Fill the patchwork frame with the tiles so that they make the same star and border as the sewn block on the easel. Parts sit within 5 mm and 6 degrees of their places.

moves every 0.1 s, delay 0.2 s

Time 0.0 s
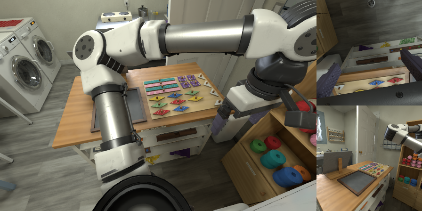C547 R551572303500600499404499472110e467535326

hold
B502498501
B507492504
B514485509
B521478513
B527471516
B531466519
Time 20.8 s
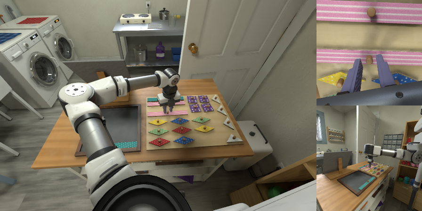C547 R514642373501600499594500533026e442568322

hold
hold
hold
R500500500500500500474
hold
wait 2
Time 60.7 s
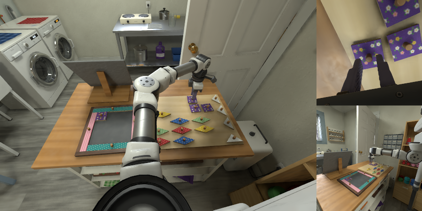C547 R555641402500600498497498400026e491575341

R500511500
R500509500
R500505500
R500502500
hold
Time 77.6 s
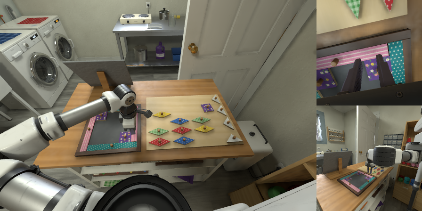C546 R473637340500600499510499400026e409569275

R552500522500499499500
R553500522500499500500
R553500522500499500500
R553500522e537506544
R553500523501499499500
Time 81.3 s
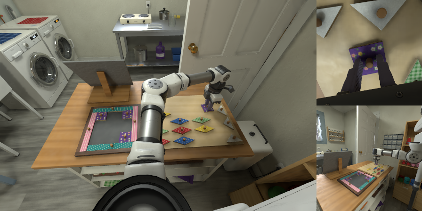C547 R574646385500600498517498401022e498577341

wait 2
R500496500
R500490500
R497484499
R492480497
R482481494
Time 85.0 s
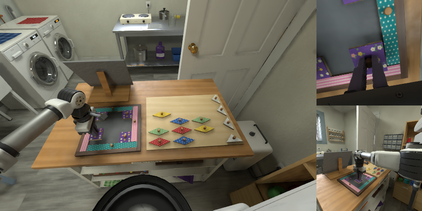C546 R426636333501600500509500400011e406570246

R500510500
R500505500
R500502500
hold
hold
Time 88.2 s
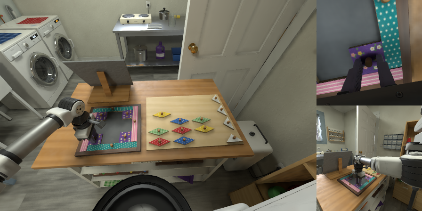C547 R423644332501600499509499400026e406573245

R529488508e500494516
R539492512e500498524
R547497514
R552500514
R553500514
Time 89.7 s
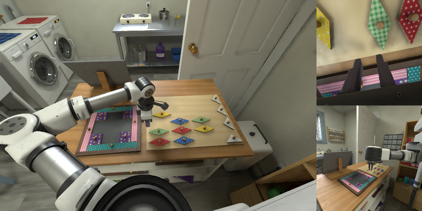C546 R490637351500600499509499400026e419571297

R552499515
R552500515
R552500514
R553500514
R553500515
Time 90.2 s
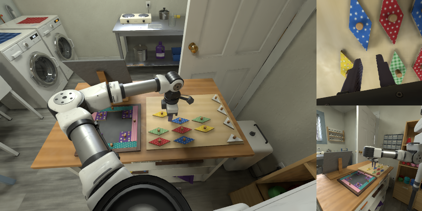C546 R518637359500600498508498400026e438571320

R552500515
R552500514501500499500
R552499514
R553499515
R553500515
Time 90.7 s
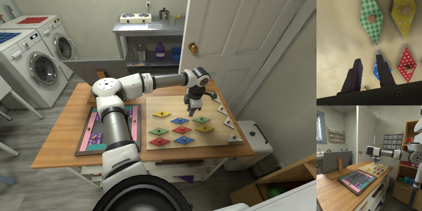C547 R546637366500600498508498400026e463572334

R552500514
R552499514
R550499514
R546500513
R538502511
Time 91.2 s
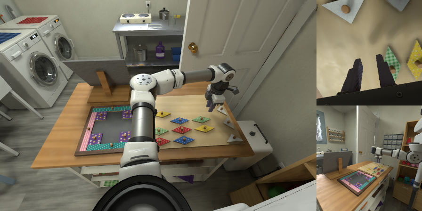C547 R574636374500600498508498400026e492572341

R529504509501501500500
R519506506
R511507504
R505506502
R501503501
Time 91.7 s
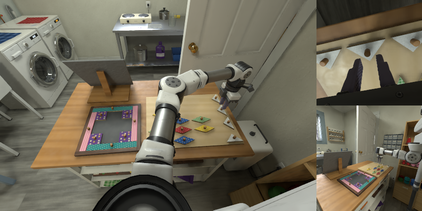C547 R592638379500600498507498400026e513574339

R500501500
hold
hold
R500504500
R500508500
R500510500
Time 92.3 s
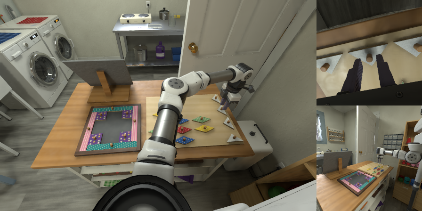C547 R594640380500600498507498400026e515575339

R500510500
R500508500
R500505500
R500502500
hold
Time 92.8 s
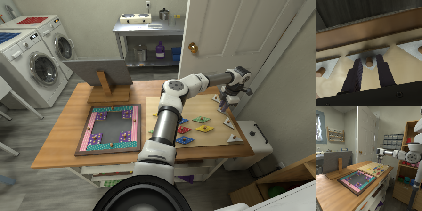C547 R594644380500600498507498400026e515577339

hold
R500500500500500500474
hold
hold
hold
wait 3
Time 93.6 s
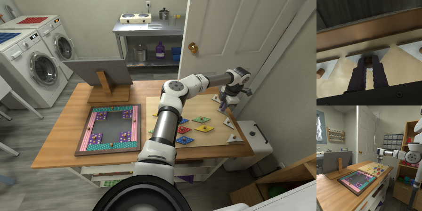C547 R594645380500600498507498400012e515578339

hold
R500496500
R500490500
R497484500500499500500
R492481500500497500500
R482482499500494500500
R470485499499491500500
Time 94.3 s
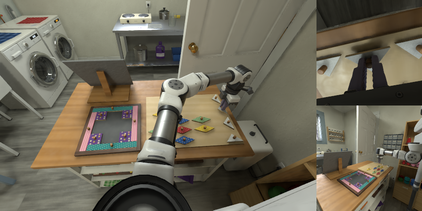C547 R593641380500600498507498400011e514576339

R458491499499488500500e456497504
R449497498499486500500e447502502
R445500497500484500500e445499499
R444501498500484500500e445499495
R444501498499484500500e448500492
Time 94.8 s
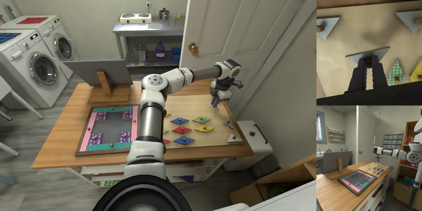C547 R576635379500600498525498403011e495574341

R444500498499484500500
R444500498500484500500
R444500498500484500500
R444501498499483501500
R444501498499483501500
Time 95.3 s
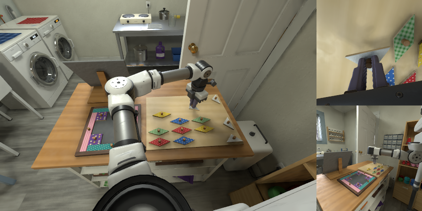C547 R549635378501600499550498413011e467573336

R445500498500484500500
R444500497500484500500
R444500497499484500500
R444500498499484501500
R444500498500484501500
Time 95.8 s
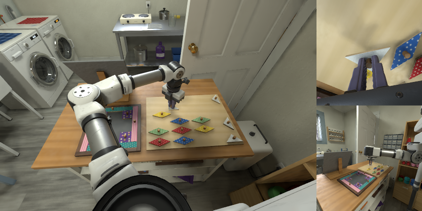C546 R516636376501600499576498435011e444572324

R444500498500484500500e470501470
R444500498500484500500e473504471
R444500498500484500500
R445499498500484501500
R445501497500484501500
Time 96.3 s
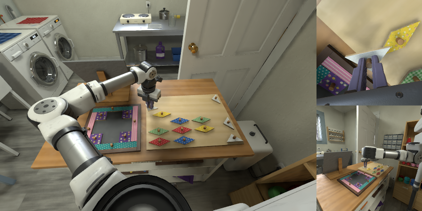C547 R487636375502600499592498460011e427572308

R444500498500484500500
R444500498500483500500
R447499498500484500500
R452500498500486501500
R461502498500489501500
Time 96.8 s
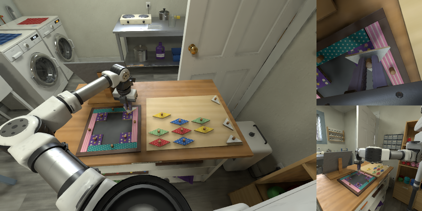C546 R457637374502600499599498490011e417573294

R473505499500492500500
R483510499500496500500
R492515500500498500500
R497515500
R500510500
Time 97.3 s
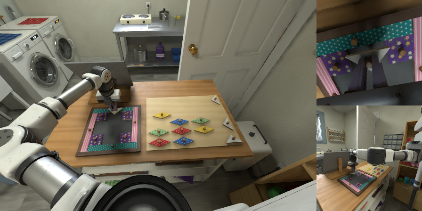C546 R439639373502600499600498508011e414574287

R500505500
hold
hold
hold
R500501500
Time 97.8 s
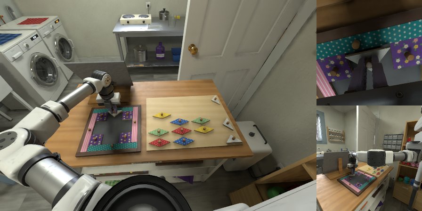C547 R438644373502600499600498509011e414576287

R500502500
R500504500
R500505500
R500505501
R500505502
R500504502
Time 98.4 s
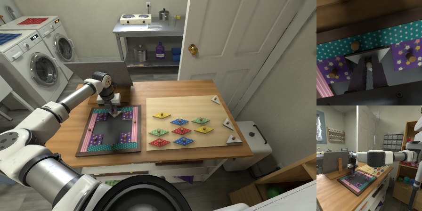C547 R438646373502600499600498509011e414577287

R500503501
R500502501
hold
hold
R500501501500500500515
hold
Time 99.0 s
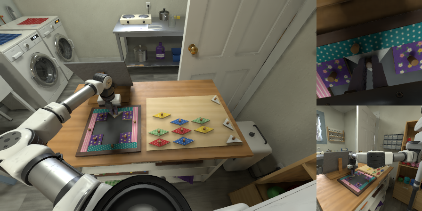C546 R438647374502600499600498509011e414578288

hold
hold
hold
R500499499
R500496499
R500491500
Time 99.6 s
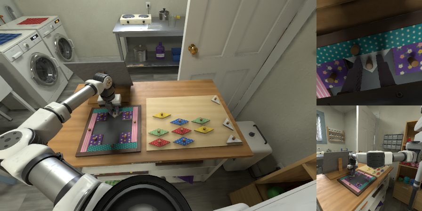C547 R438648374502600499600498509026e414578288

R503487501
R509484502
R518485504
R529488505501500500500
R541492507
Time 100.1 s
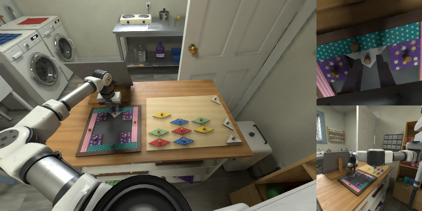C546 R439644374502600499600498509026e414575289

R550497510501500500500
R554500511501500500500
R555501510502500500500
R554500510
R554500510501501500500
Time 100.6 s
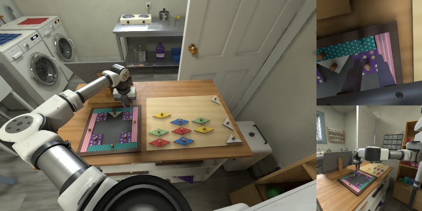C546 R458639378501600501600499509026e420573298

R555500511502501500500
R555500511
R555500510502500500500e529504529
R555500510
R554500510501500500500
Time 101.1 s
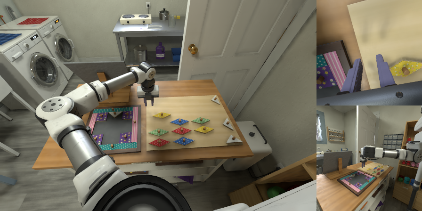C547 R490639384501600503600499508026e432573314

R554499511502500500500
R554499511
R555500510502500500500
R555500510
R555500510502501500500
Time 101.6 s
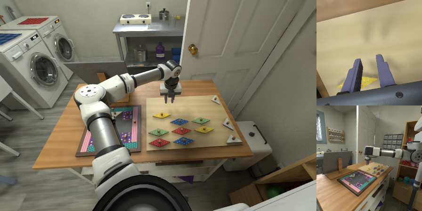C547 R516639389500600505600499508026e451573329

R554499510
R554500510502500499500
R555499511502500499500
R555499511502500500500
R555499510502500500500
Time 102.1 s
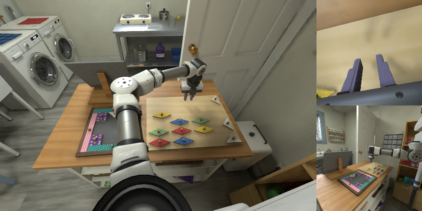C547 R548639395500600508600499508026e476574338

R554499510502500500500
R552499510502500500500
R548499509502500500500
R540501508
R530504506502501500500
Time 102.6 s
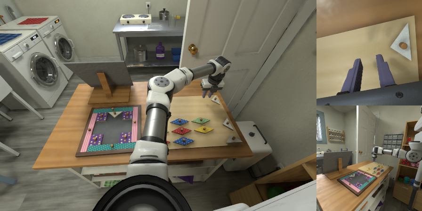C547 R577639400500600510600500508026e506575340

R519506504
R511508503
R505507502
hold
hold
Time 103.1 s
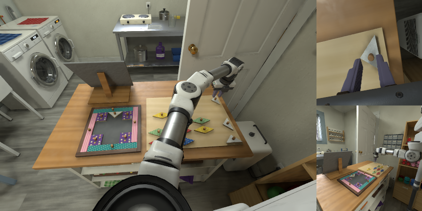C546 R592642403499599512600500507026e526577336

hold
R500503500
R501507500
R500511500
R500511500
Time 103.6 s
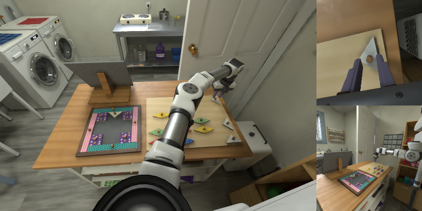C546 R592643403499599512600500507026e526578336

R499509501
R500505501
hold
hold
hold
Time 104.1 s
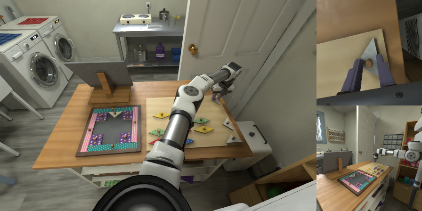C547 R592648404499599512600500507026e527580335

R500500500500500500474
hold
hold
hold
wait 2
R500496500
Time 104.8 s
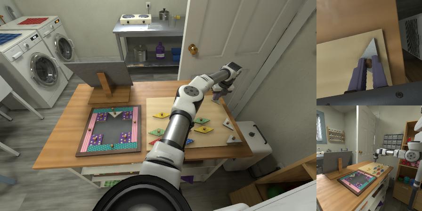C547 R592648404499599512600500507011e527580335

R500489500
R497483499
R492480497
R483481493
R473484490
R462491486
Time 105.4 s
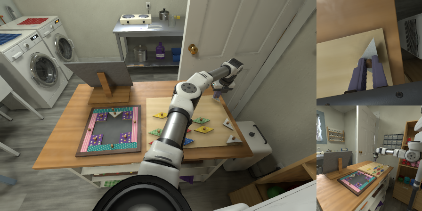C546 R591642403499599512600500507011e524577336

R454497483
R449501481499499500500
R448501481e438502498
R448501481e441502494
R449502480e444497490
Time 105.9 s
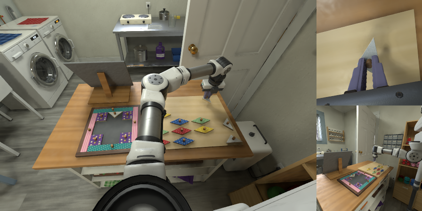C547 R570637395500599513600499507011e494572341

R449502480e447496487
R448501481e449498484
R448499482e450497481
R448501481e450499477
R448501481
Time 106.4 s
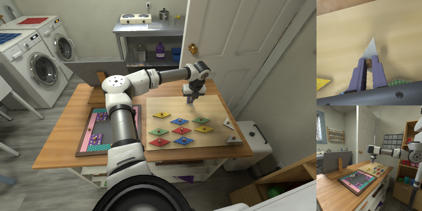C547 R543636385500599513600499508011e465571335

R448501481
R449500481
R449501481499499500500
R449501481
R449500481
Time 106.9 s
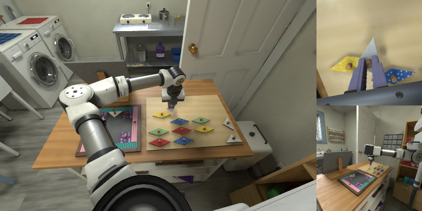C547 R519636376500599513600499508011e440570321

R449500481
R448500482
R448500482
R449500481e474503454
R452500482e479502457
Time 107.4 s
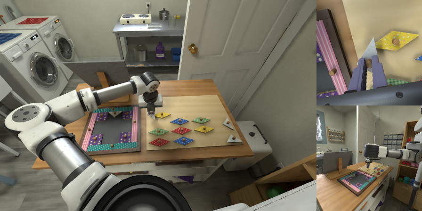C546 R489636365500599513600499509011e421568299

R456500484
R465503487
R475506490
R485510494
R492514498
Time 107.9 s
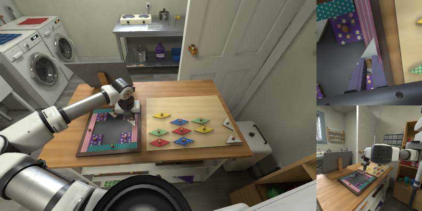C546 R465637356500599513600499509011e410570278

R497515500
R499511500
R500505500
R501502500501499500500
R501500500
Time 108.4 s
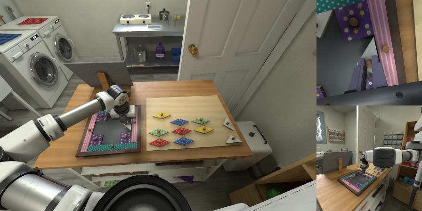C547 R460644354500599513600499509011e409573274

R500500500500500500500
hold
R500500500
hold
R500501499
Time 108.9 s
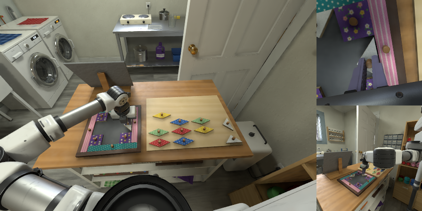C547 R461644354500599513600499509011e409573274

R500503499
R500505500
R500505500
R501505500
R502505500
R502504500
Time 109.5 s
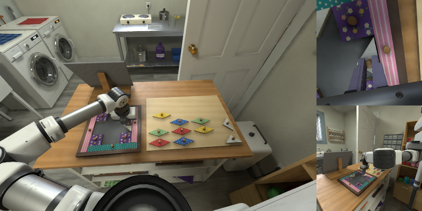C547 R461646354500599513600499509011e409574274

R501503500
R501501500
hold
hold
R501500500500501500515
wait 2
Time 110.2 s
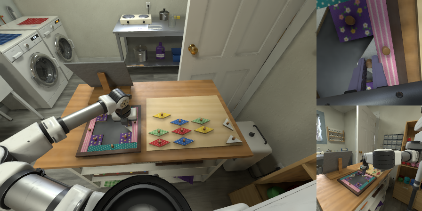C546 R461647354500599513600499509011e409575275

hold
hold
hold
R500497500
R500492500
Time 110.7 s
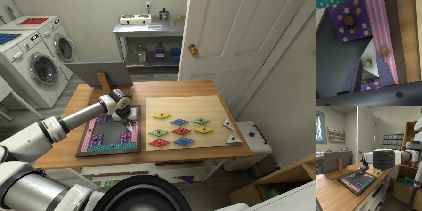C547 R461647354500599513600499508026e409575275

R503487500
R508484500500499500500
R518485501499498500500
R530488501
R542492501499498500500
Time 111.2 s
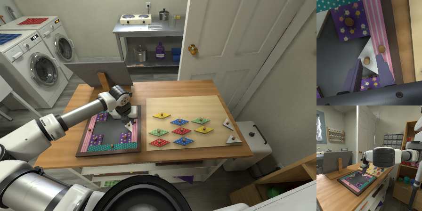C546 R463643354500599514600499509026e409572275

R550497501499497500500
R555500501498497500500
R556500501498497499500
R556500500498497499500
R556500500498497499500
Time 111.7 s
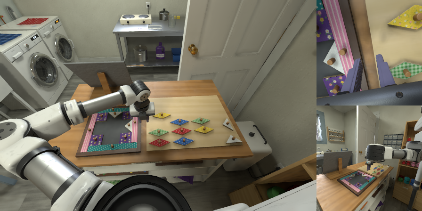C546 R482639355499599511599500513026e416570293

R556500501499497500500
R556500501499497500500
R556500501498497499500
R556500501498497499500e542508535
R556500501
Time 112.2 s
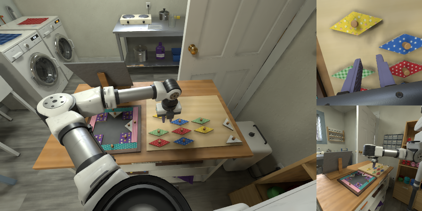C547 R515639355498600507598500519026e434571316

R556500501499498499500
R556500501498497499500
R556500501498497499500
R555500501499497499500
R555499500499497499500
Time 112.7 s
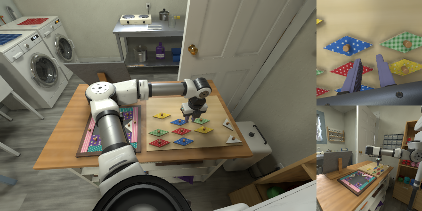C546 R545640356499600504597500524026e458574332

R556499500499497500500
R556500501499497500500
R553500501499497499500
R548499501499497499500
R541501500499498499500
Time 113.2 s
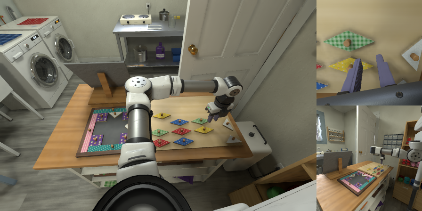C547 R574640356499600500596501529026e487575340

R532504500
R521506501500499499500
R511507501
R505506501
hold
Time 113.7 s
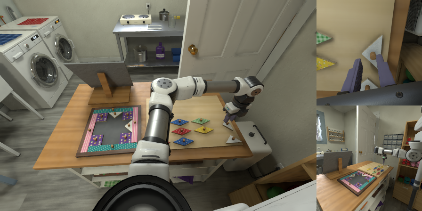C547 R594641356500600498595501532026e506576340

R500501500
hold
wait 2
R500503500
R500507500
R500511500
